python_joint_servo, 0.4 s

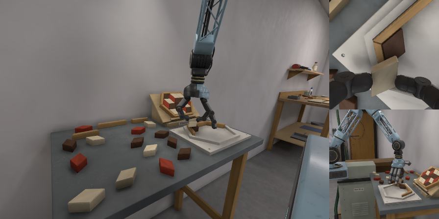R joints 1 30 -29 119 24 37 94, 563 -241 79, 0 0 -100, -79 -62 0, 30, tips 0 -28 158, 30 105 172, 0 25 160, -30 95 176. Torso joints 506. Base. Camera 183 343 295, 68 -69 -24, -70 -71 7
arm.servo_j([0.025, 0.519, -0.513, 2.078, 0.426, 0.644, 1.648])
arm.gripper.move(0.030)
arm.move_thumb(0.000, -0.028, 0.158)
arm.move_index(0.030, 0.105, 0.172)
arm.move_middle(0.000, 0.025, 0.160)
arm.move_ring(-0.030, 0.095, 0.176)
torso.move(0.506)
base.move(0.000, 0.000, 0.000)

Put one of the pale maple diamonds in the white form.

arm.servo_j([0.089, 0.612, -0.634, 1.978, 0.547, 0.716, 1.927])
arm.gripper.move(0.016)
arm.move_thumb(0.000, -0.024, 0.156)
arm.move_index(0.030, 0.108, 0.170)
arm.move_middle(0.000, 0.020, 0.158)
arm.move_ring(-0.030, 0.096, 0.176)
